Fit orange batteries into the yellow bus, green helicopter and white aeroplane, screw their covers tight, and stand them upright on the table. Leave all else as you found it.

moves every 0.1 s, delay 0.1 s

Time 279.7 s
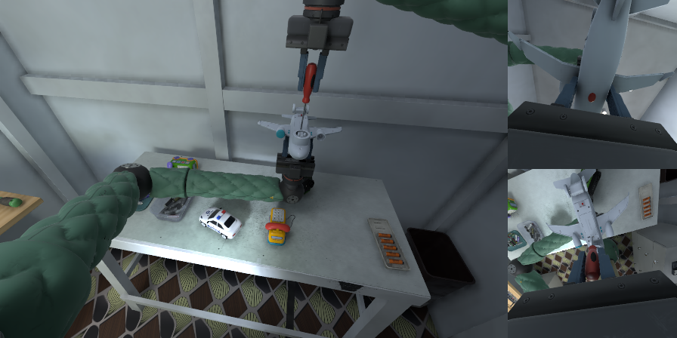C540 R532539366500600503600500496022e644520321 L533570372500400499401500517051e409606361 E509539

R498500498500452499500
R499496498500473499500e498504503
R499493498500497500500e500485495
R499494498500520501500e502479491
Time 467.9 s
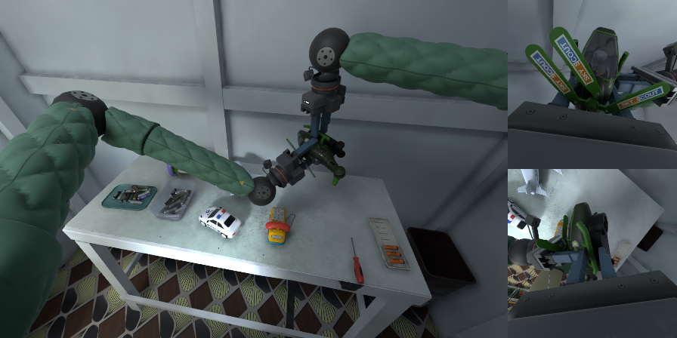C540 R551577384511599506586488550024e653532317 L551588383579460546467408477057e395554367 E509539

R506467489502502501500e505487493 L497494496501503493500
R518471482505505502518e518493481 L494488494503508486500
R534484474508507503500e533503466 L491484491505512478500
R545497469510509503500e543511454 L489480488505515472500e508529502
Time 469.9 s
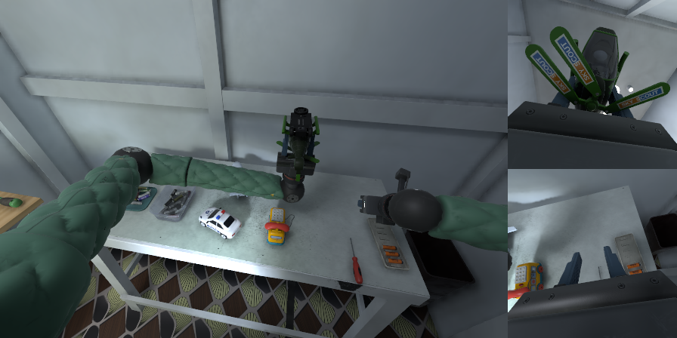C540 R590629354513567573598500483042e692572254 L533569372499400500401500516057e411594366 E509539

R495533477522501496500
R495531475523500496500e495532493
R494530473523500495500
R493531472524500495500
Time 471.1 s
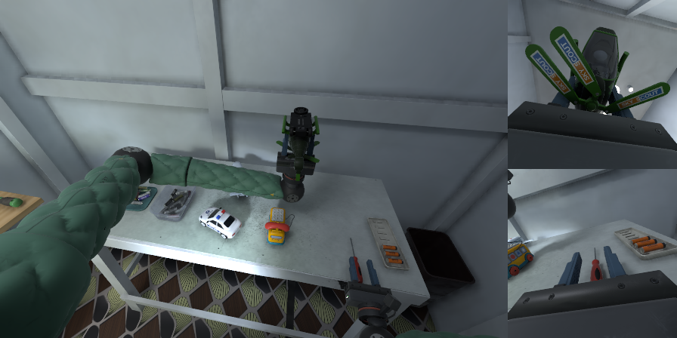C540 R586659330518500598598500482042e685604249 L533569373499400500401500516057e411594367 E509539

hold
hold
R498498500 L498497499
Re499499506
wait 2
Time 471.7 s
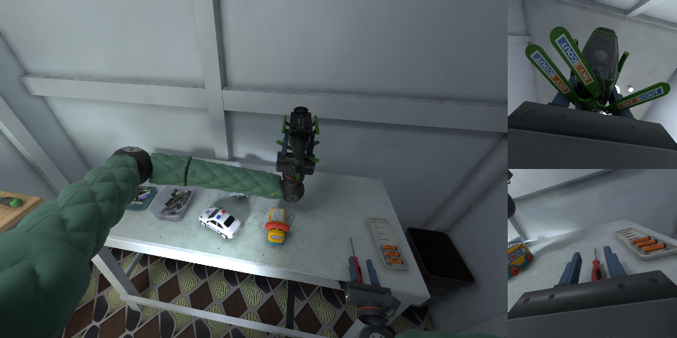C540 R586659330518500598598500482042e685603250 L533569373499400500401500516057e411594367 E509539

hold
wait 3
R499509498501500499500
R499519498
R500520498
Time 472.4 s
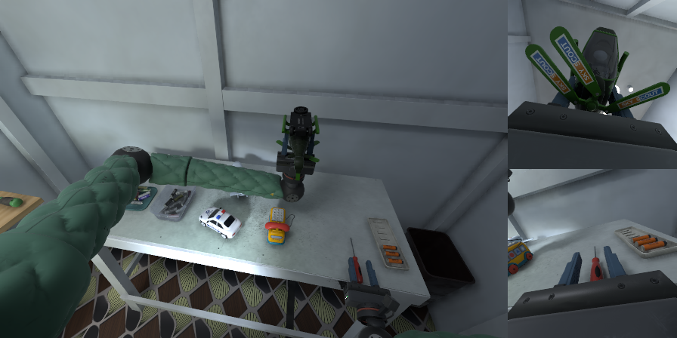C540 R586663330518499598598500482042e684606250 L533568373499400500401500516057e411594367 E509539

R500515499
R499508499
L498498498
hold
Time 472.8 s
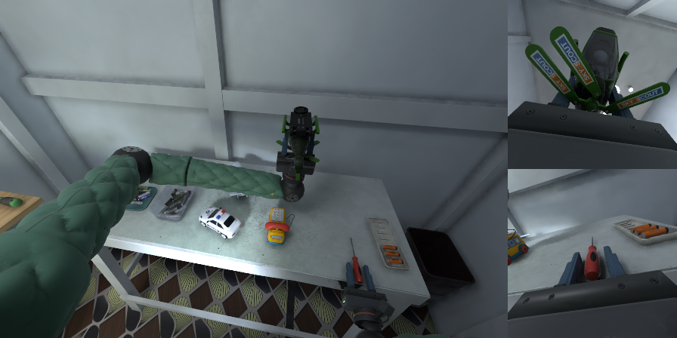C540 R586668330518499598598500482042e683608251 L533568373499400500401501516057e411594367 E509539

R499498499500500500460
R499498499500500500460
R499499500500500500460
R499499500500500500473
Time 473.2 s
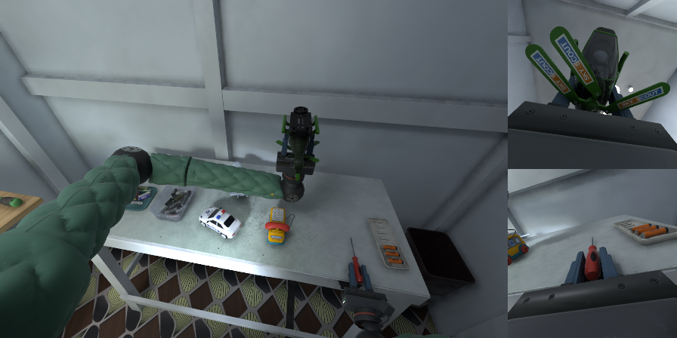C540 R586668330518499598598500482022e683608251 L533568373500400500401500516057e411594367 E509539

hold
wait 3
R500486504e503491503
R501472509499500500500e507483502
R502459515497500500500e510476500
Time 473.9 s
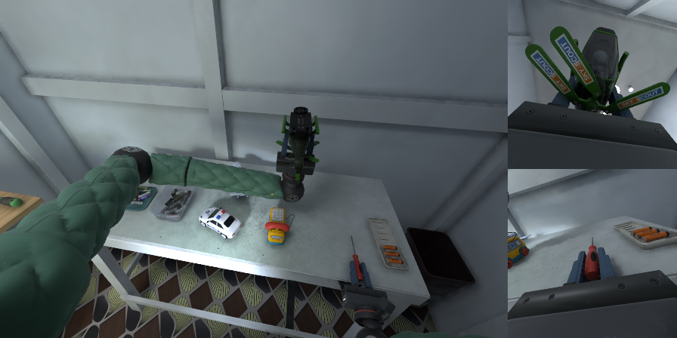C540 R586663332518500598598500482022e684605251 L533569373500400500401500516057e411594367 E509539

R503453520493500501500e511470499
R504452526487500502500e512464499
R505453530481500503500e512459501
R504460529478500504500e510461504
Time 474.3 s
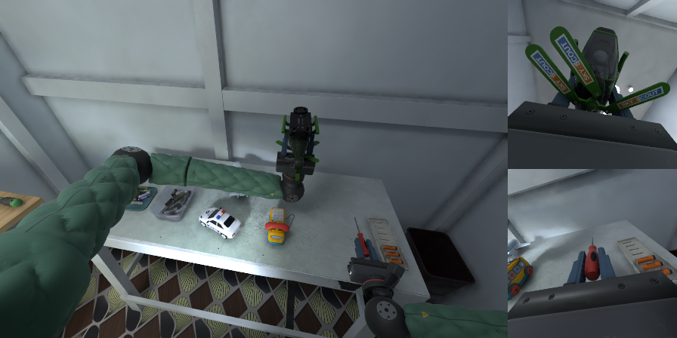C540 R588643343518519597598499482022e689590250 L533569372499400500401501516057e410594367 E509539

R504463527477500505500e507461507
R504466525478501506500
R502465524479503507500
R500463523480506509500
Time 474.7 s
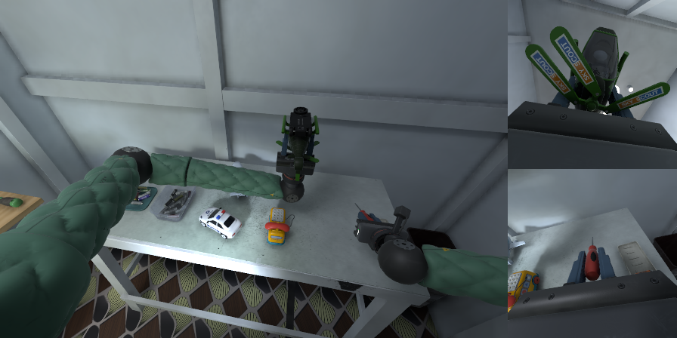C540 R590628355517550585598502480022e691575254 L533569372499400500401501516057e410594367 E509539

R498458523481511514500
R495454523482517519500
R490450521485525525500e488478540
R486448518489532529500e485483541
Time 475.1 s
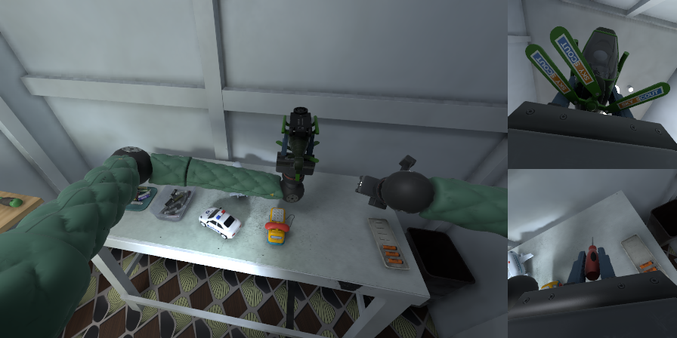C540 R589609365517574565587520454022e688564267 L533569372499400500401501516057e410594366 E509539

R483449514493538530500e483488541
R482453511496541529500e484493538
R481454510498543528500e481493538
R480453510499544528500e479492537
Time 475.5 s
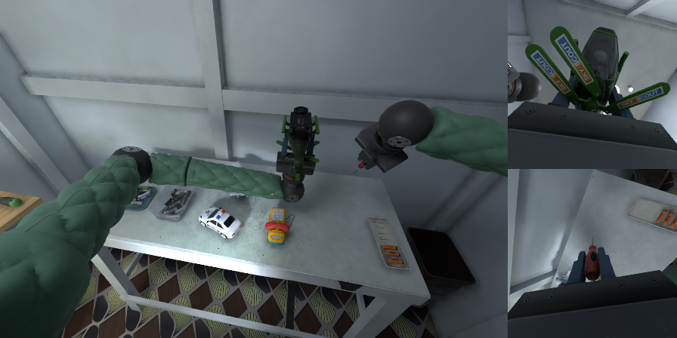C540 R582588370515586549531543415022e682559283 L533569372500400500401500516057e411594366 E509539

R480452510499546526500
R480455510499547524500
R480453511499548522500
R480454510498547520500e474487536 Le503502501
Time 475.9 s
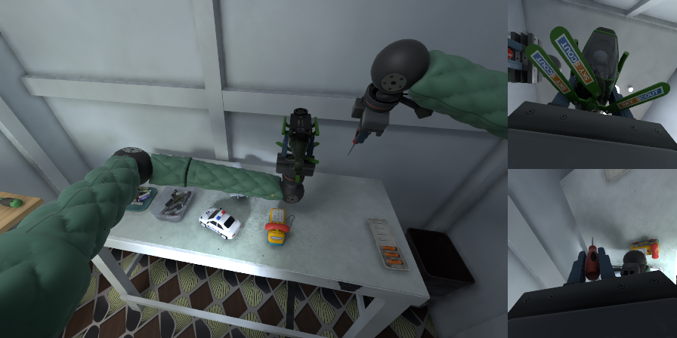C540 R573570375513592538454539420022e672556298 L533570372499400500401501516057e411594366 E509539

R480452510497549520500e472483535
R481453510497549519500e472483532
R479453509496550518500
R477455507496549517500
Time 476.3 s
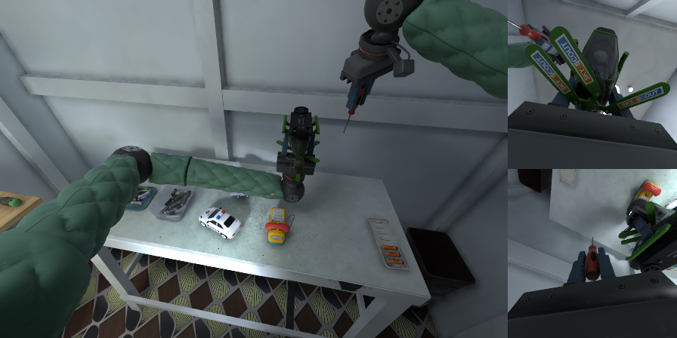C540 R566549380509597524405515474022e661546311 L533568372499400500401501516057e411593366 E509539

R472460503496549515500 L499498499
R467467498496547512500e471482525
R463471495495547509500e472473521
R459472492494548508500e471469519
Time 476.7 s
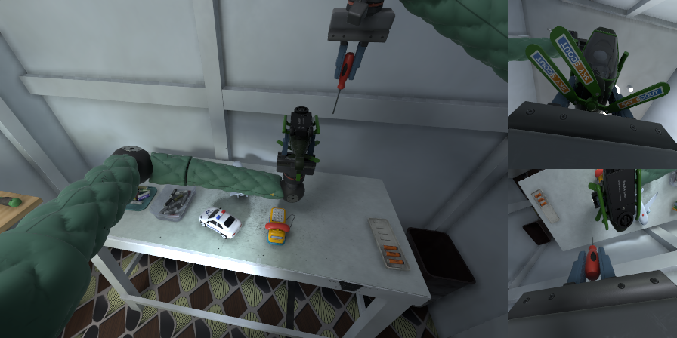C540 R552534380504599513410498543022e649536321 L533569372499400500401501516057e411593366 E509539

R458475490494547506500e470472518
R459480490494547505500e469478518
R465489492494541504500e476483513
R478506495496525503500e491488503
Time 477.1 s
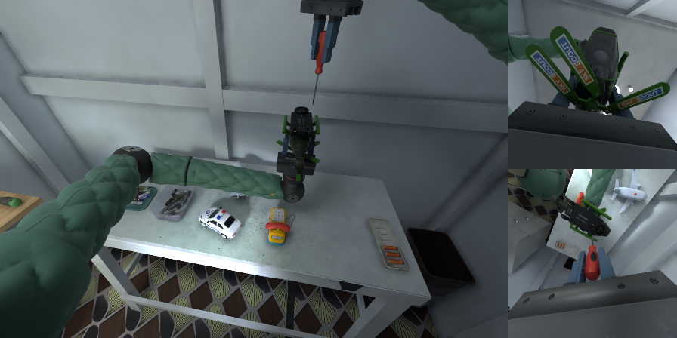C540 R536526377501600502457499590022e638524327 L534569372499400500401501516057e412593366 E509539

R491515497498512502500e500494498
R498510497e503500498
hold
hold
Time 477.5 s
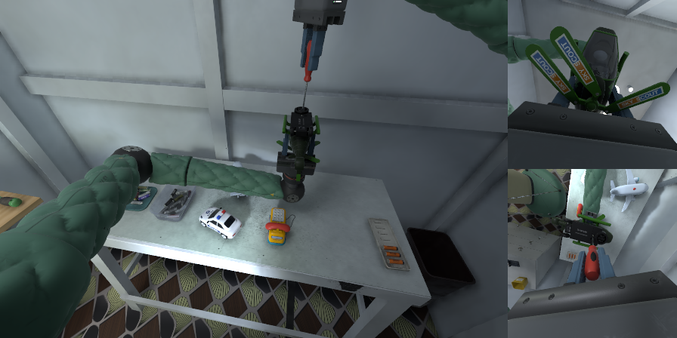C540 R533531376500600500467500594022e639521326 L533569372499400500401501516057e411593366 E509539

hold
hold
hold
hold
hold
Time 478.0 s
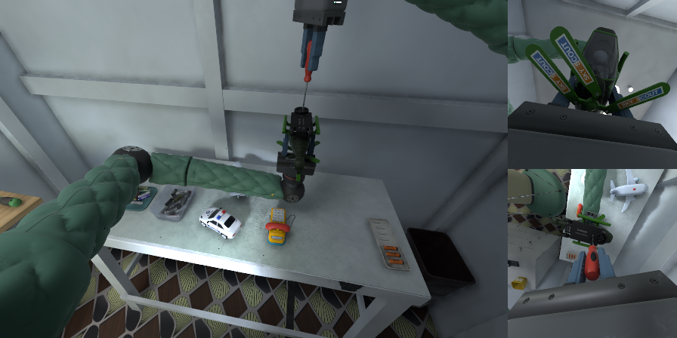C540 R533531376500600500466500594022e639521326 L533569372499400500401501516057e411593366 E509539

hold
R500499498
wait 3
R497500499500500498500e496498502
R496502500500500497500e494493502
